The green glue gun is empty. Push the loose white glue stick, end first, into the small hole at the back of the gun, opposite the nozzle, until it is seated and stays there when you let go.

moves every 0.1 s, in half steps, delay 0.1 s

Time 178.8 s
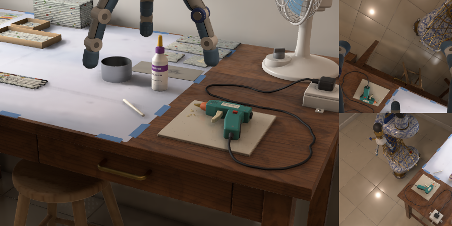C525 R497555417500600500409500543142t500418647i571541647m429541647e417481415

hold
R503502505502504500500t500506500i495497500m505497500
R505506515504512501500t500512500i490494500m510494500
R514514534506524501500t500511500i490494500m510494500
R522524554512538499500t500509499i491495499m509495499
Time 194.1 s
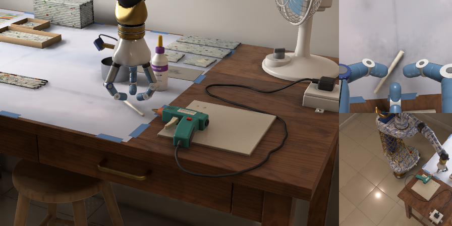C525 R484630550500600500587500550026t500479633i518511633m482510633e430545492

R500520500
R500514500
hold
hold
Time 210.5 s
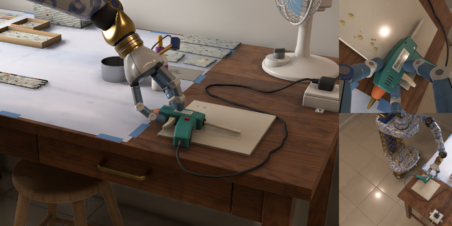C525 R507624525557574465474475406039t500470647i518511646m473516646e407548506

Ri496498500
Ri496498500
Ri496498500
Ri496498500
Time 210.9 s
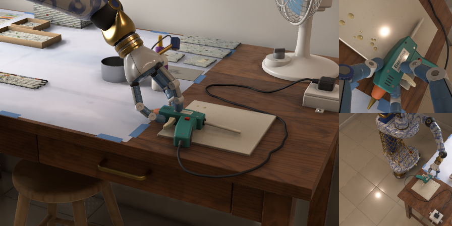C525 R507624525557574465474476406035t500470647i514508646m473516646e407548506

Ri496497500
Rt500502500i499499499m501499500
Rt500505499i495497497m506497499
Rt500506498i494496496m507496498
hold
Rt500505498i494496497m506496498
Rt500506498i493496496m507495497
hold
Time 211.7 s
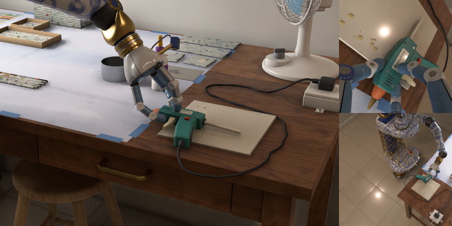C525 R507624525558574465474475407030t500472646i511506646m475515646e407548506

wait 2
Rt500507497m507494497
hold
Rt500507498i494497498
R499496496500498500500
R498486492498496500500t500508498i493496497m508493497
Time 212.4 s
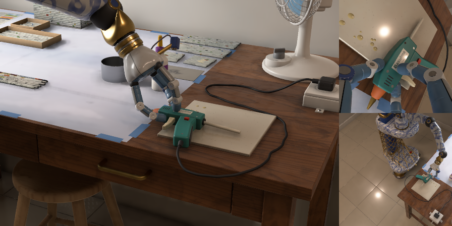C525 R507624525558574465474475407029t500472646i510506645m476515646e407548506

R497466486493490504500
R493446479489484507500t500510496i493496496m510491495
R491428467485474507500t500506498i501501501m506493497
R488416456484466510500t500504499i501501501m505493498
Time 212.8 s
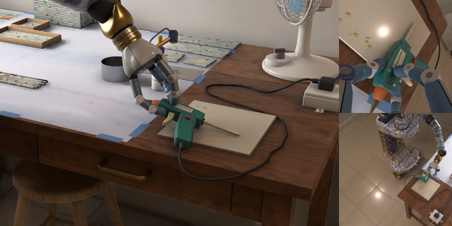C525 R506618522558574466482470406024t500473646i504502642m476515646e404541506

R484408446484454518500t500505498i500500499m506493497
R474404440487440532500t500506497i497498498m508492496
R464410449486434548500t500508497i496498498m510492496
R457420471486438565500i496498498m511492495
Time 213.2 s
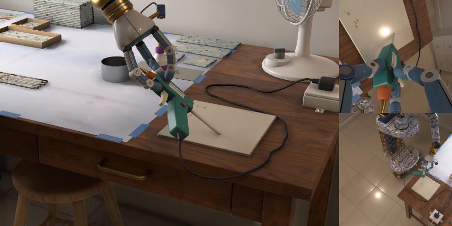C525 R502599512557579478519461410024t500473646i504502642m475514646e399513497

R465440500484450575500
R480468521480468576500t500509497i498498499m512490495
R492494526478482566500
R498506521484492549500
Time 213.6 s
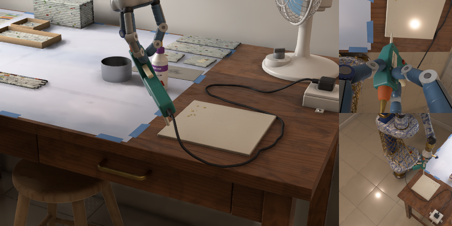C525 R494588510520597483566474430022t500474646i502501641m476515646e415502481

R500506508492498528500
R498504502i497500499m509489495
hold
hold
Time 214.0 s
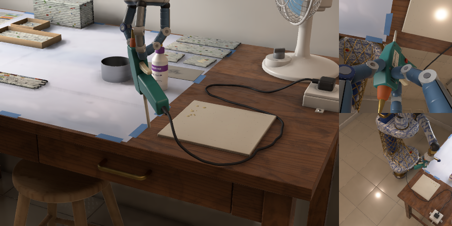C525 R493589513498597476574486434021t500473646i502500641m477515646e427515483

hold
R495506497496500509500
R491514496491500516500m509488495
R491520496492500518500
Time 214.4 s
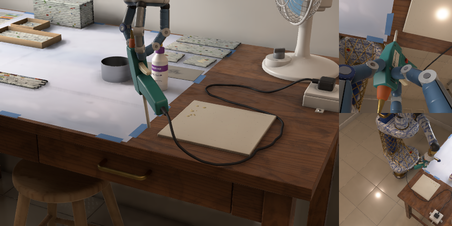C525 R492589513496597476574487434021t500473646i501501641m477515646e428517483

R491522496492500518500
R493520495494500512500m508487495
R498522498
R500520500
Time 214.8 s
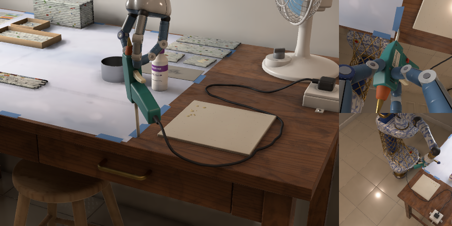C525 R490594512485594470575492435021t500473646i501500641m477515646e434527483

R500520500
R500520500
R500520500
R502520500
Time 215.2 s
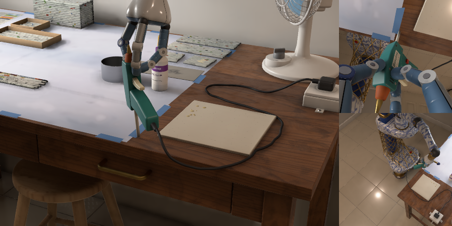C525 R490597512484594470575492435021t500473646i501500641m476514646e434528484

R502518500
R500512500
hold
Ri499500500
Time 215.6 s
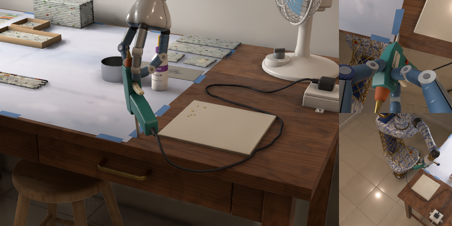C525 R490600512484594470575492435021t500474646i500501640m475514646e434529484

hold
R500506500
R500498500501502496500
R498486498506504488500
R499466494512506471500
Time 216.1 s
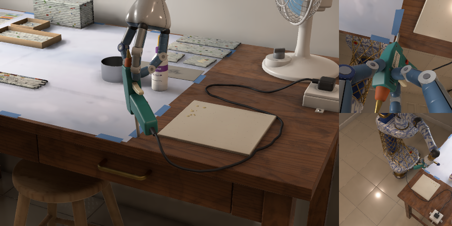C525 R490599512486595471575491434022t500474646i501501641m475514646e434528484

R503454493518510453500i499499499m511487494
R522470497522516432500
R546500504523520417500
R561528517519528420500
